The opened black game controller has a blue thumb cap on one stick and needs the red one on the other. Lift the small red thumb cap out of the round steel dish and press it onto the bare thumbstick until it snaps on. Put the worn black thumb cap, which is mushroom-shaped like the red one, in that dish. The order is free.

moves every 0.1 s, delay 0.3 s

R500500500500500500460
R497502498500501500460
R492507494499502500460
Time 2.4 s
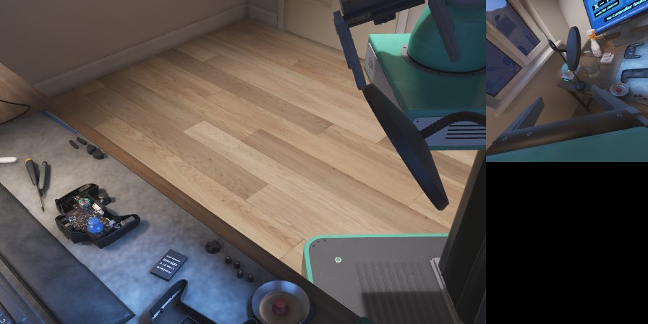C538 R550576399516548414406533501110e597489462

R483515488498505499500
R473524482498508499500
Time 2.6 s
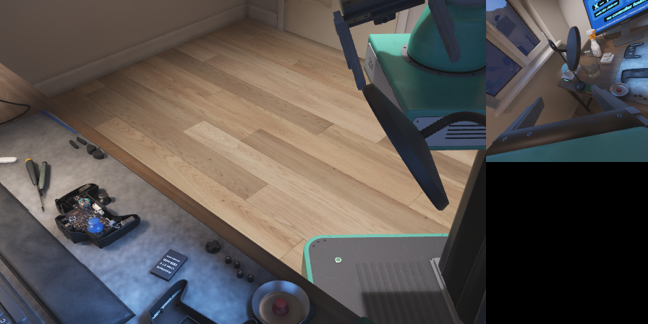C538 R550576398516548414406533501110e597489462

R467531478499510499460
R465537476500511501460
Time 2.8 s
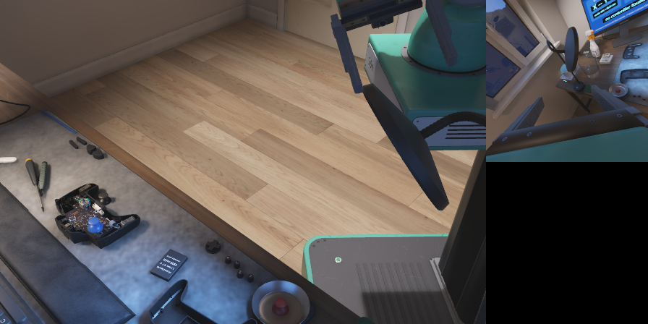C538 R547579396515547413406534502106e593489463

R465541476501511502460
R466543476502511503460
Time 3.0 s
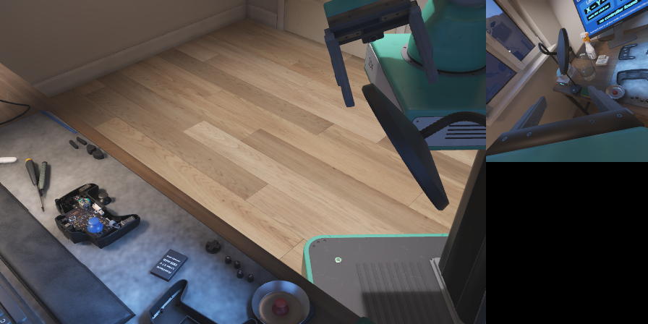C538 R541584392510546412407535508088e586491464

R468544477503510504464
R471546477504509505500
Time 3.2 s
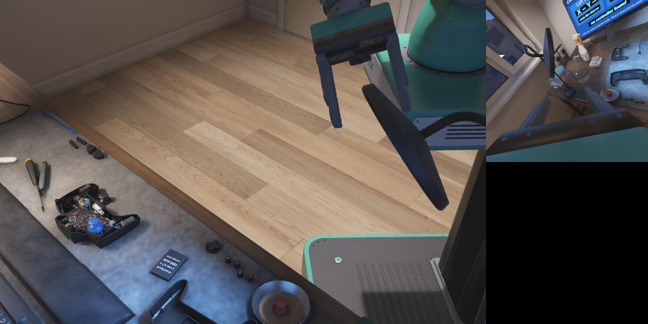C538 R535592388504546411407534514070e578493464

R472548478505509506500
R474549478506508507500
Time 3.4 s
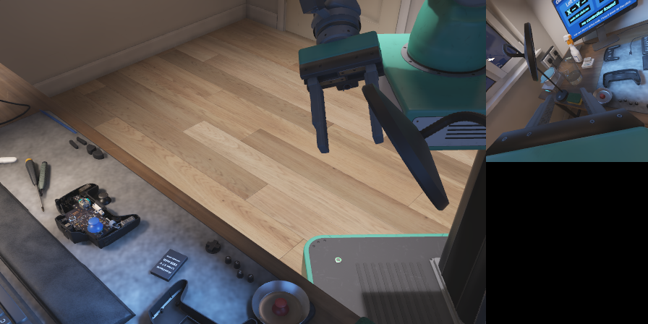C538 R528600383498548412407532520052e570496462

R476549480506507509500
R478550480507506511500
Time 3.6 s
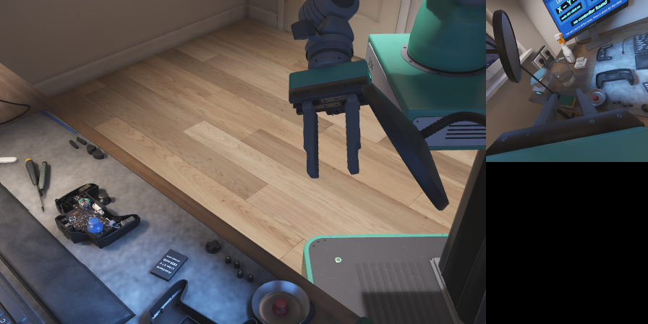C538 R523609379492550414408529525034e563499459

R479551480507506512500
R481551480507504513500
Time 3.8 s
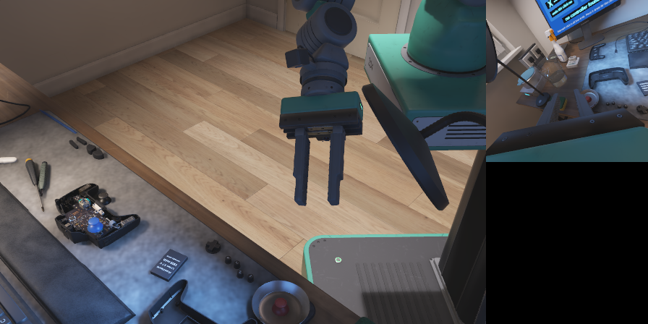C538 R519618375486553416407523530034e558504455

R485547481506503512500
R488540483505502509500
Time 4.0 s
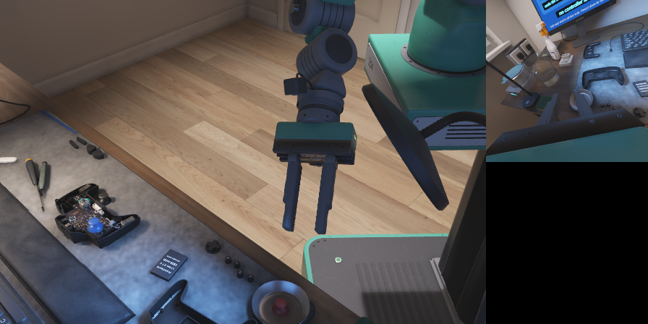C538 R514628371479555419407515534034e553509450

R492529486503501506500
R494519490
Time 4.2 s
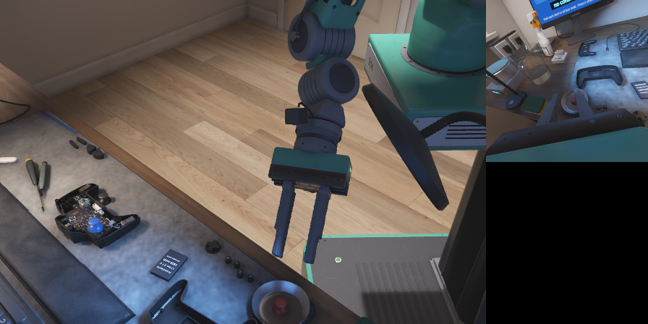C538 R511637367474557422407506536034e549515444

R497510494
R499504497
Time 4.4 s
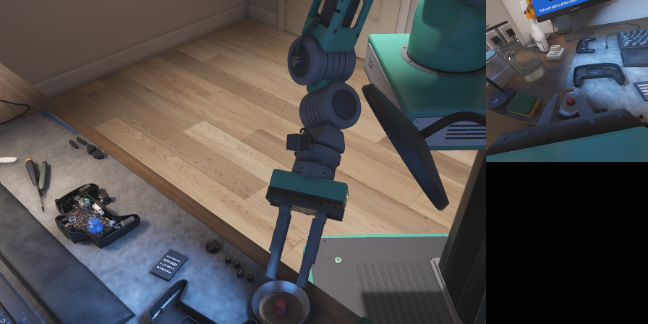C538 R510644364471557423407501536034e547520440

R500501499
hold
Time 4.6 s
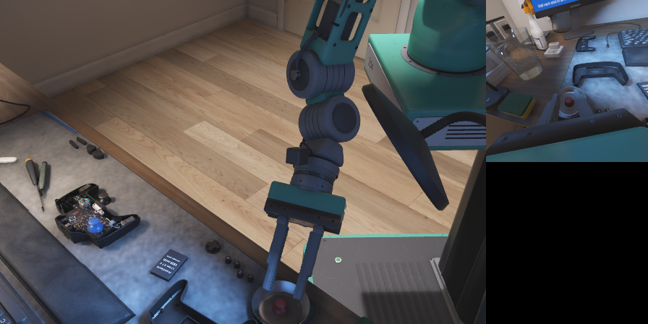C538 R509646363470557424407500536034e546522438

Re505500501
hold
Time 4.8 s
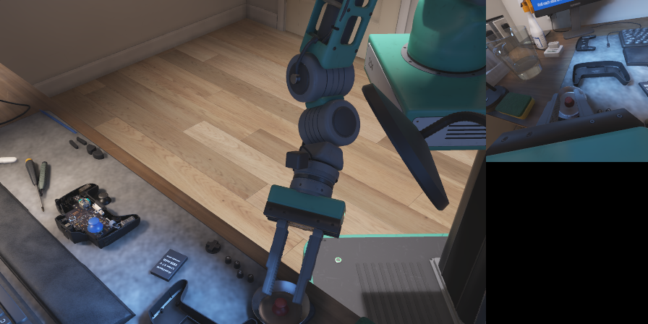C538 R509646362470557424407500537034e546522438

hold
hold
R499504499
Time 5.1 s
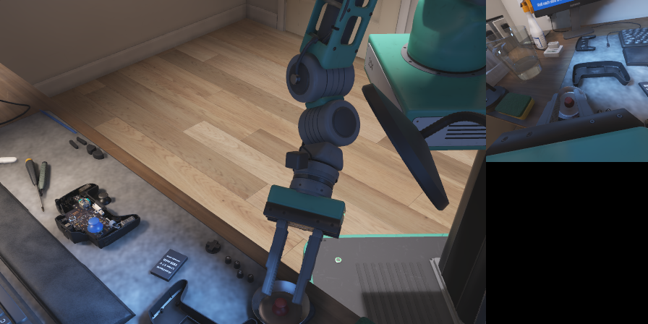C538 R509646362470557424407500537034e547522438

R498507497
R498508497
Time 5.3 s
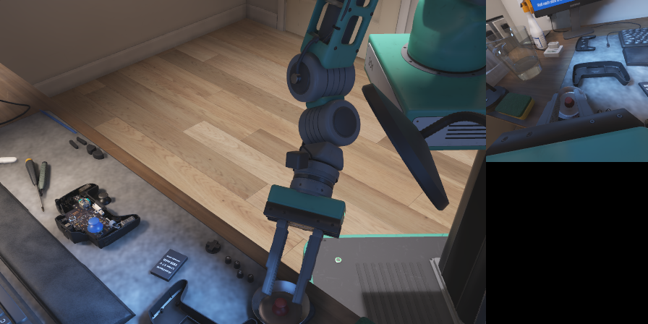C538 R509646362470557424407500537034e547522438

R498506498
hold
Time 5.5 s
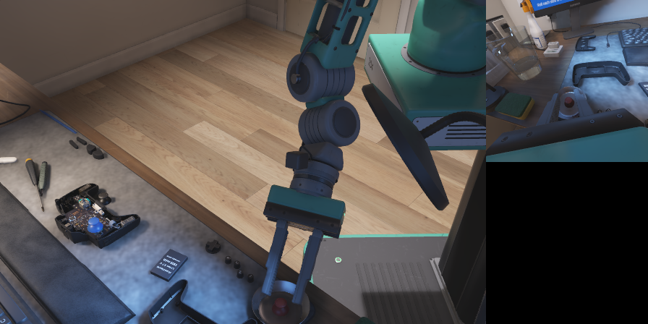C538 R509647362470557424407500537034e546523437

R500502500
hold
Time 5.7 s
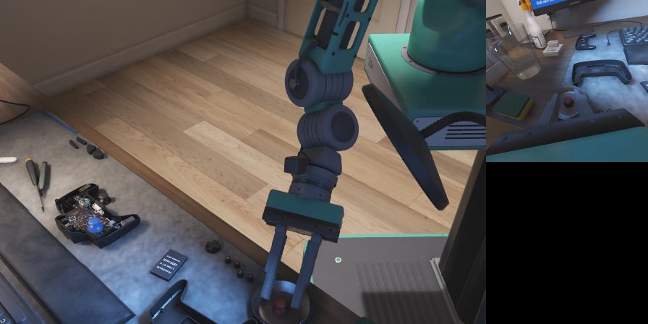C538 R508649361470557424407500537034e545524437

R500500500500501500466
hold
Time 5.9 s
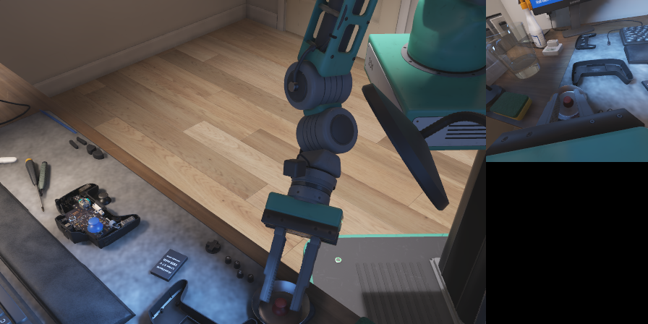C538 R508649361470557424407500537034e545525437

hold
hold
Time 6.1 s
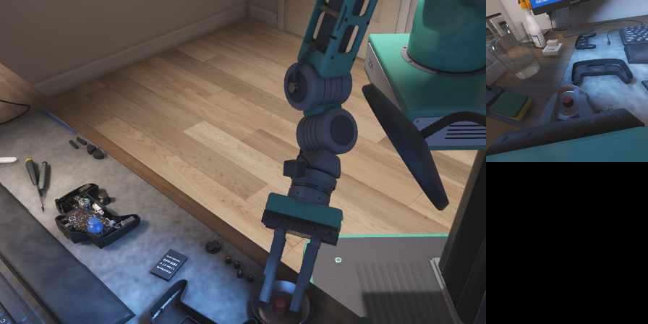C538 R508649361470557424407500537034e545525436

hold
hold
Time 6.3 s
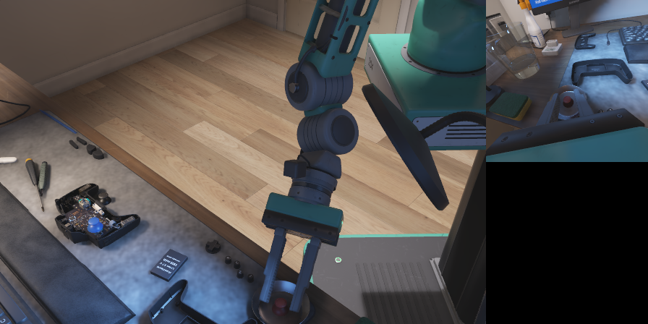C538 R508649361469557424407500537034e545525436

hold
hold
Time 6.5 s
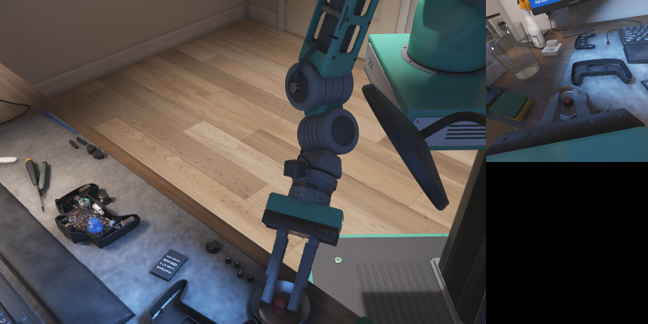C538 R508649361469557424407500537019e545525436

R500496500
R498490501
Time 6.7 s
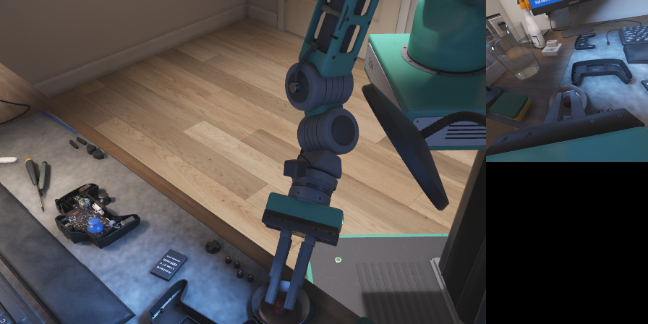C538 R508649361469557424407500537016e545525436

R492480505
R483473510
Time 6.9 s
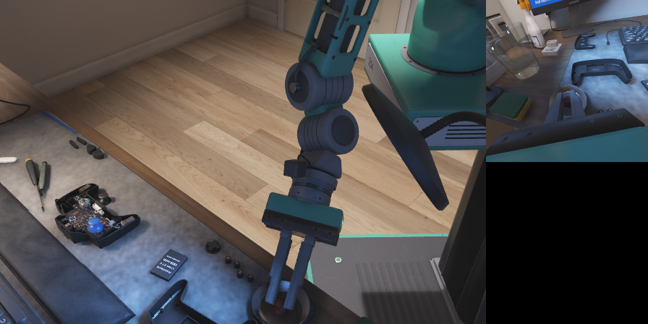C538 R508649361469557424407500537016e545524436

R472472517500499500500
R460479524
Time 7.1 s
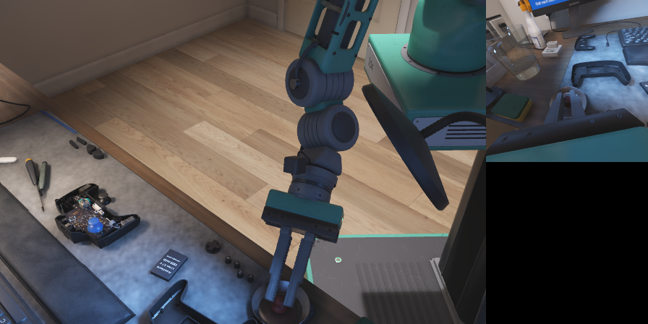C538 R507646362469557424407500537016e546522438

R453487529
R450494531
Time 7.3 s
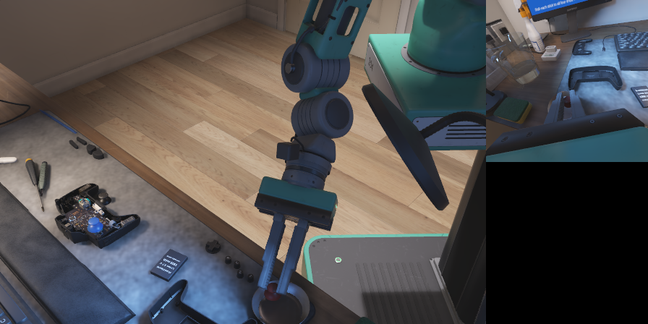C538 R503640365469557424407500537016e547518442

R448496531
R449498531
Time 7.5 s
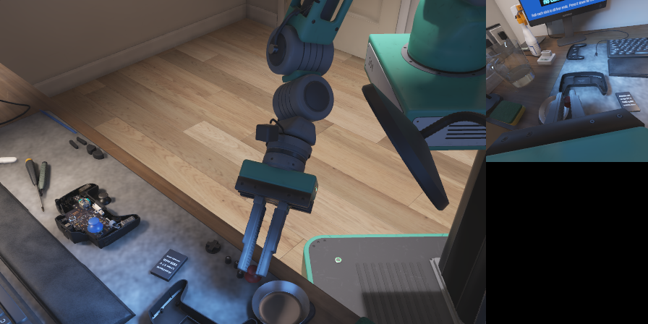C538 R494638370470557424407500537016e544518447

R448498531500499500500
R449498531
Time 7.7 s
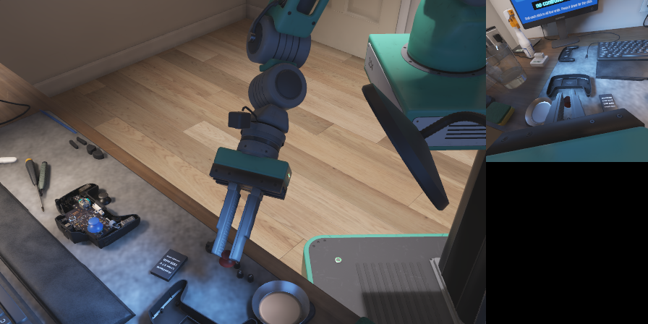C538 R484637376470557424407500536016e540520451

R448498532
R449498531
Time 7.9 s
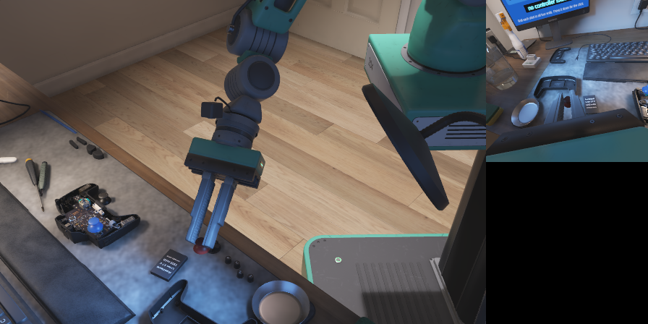C538 R475636382471557423407500536016e536522455

R449498531
R449498531
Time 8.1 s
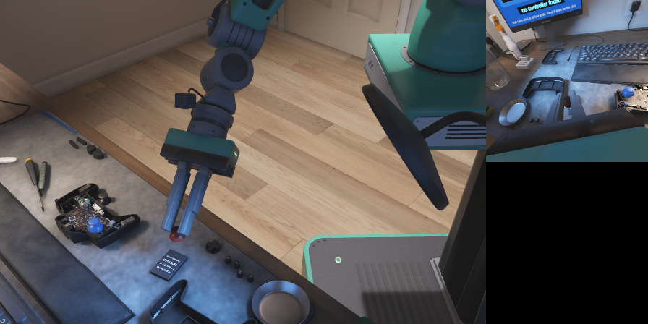C538 R465636388471557423406500535016e532525459

R448498532
R448500532
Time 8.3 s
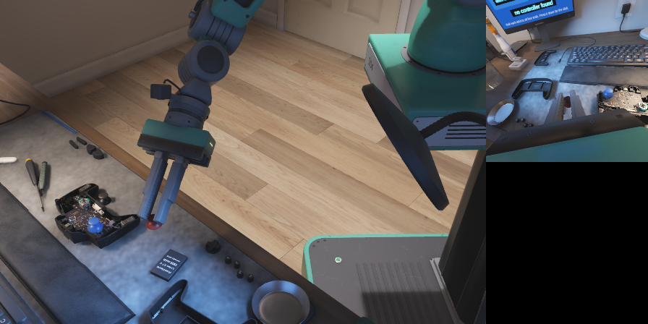C538 R455636394471557423406500535016e529529462

R452503529500500500500
R456506526
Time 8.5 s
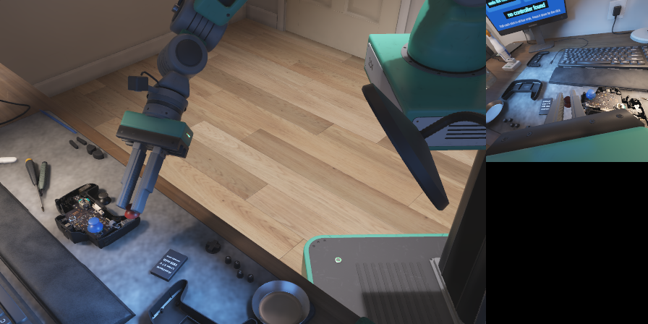C538 R445635401471557423406500535016e525534466

R465507521500500501500
R475506515
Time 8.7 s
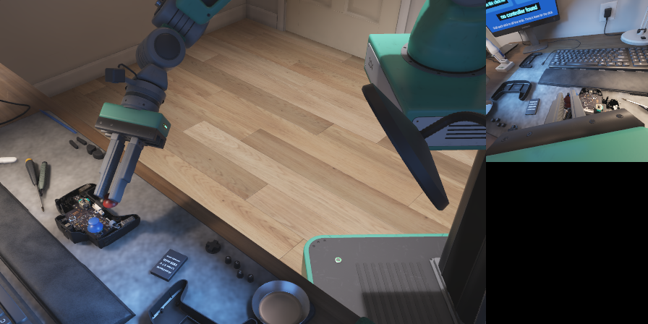C538 R436636406472557423406501535016e521541469

R486504509
R494502504
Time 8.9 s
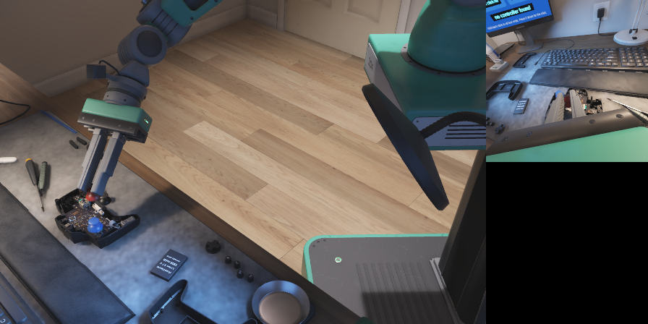C538 R429637411472557423406501535016e518548472

hold
hold
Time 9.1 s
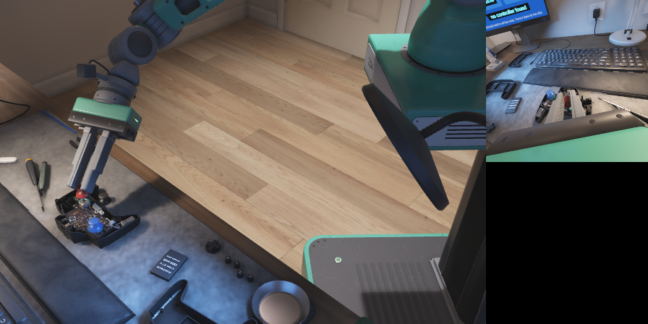C538 R425638413472557423406500535016e516552473

R501503499
R502506499
